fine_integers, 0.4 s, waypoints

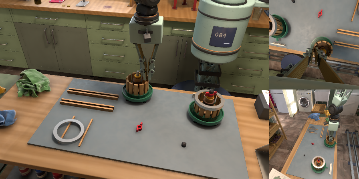R 569 -367 134, 0 6 -100, 1 -100 -6, 6. Camera 1368 -293 687, -77 -12 -62, -17 99 1
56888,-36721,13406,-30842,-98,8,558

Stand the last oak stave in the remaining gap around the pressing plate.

56888,-36642,12150,-30855,-96,-20,0
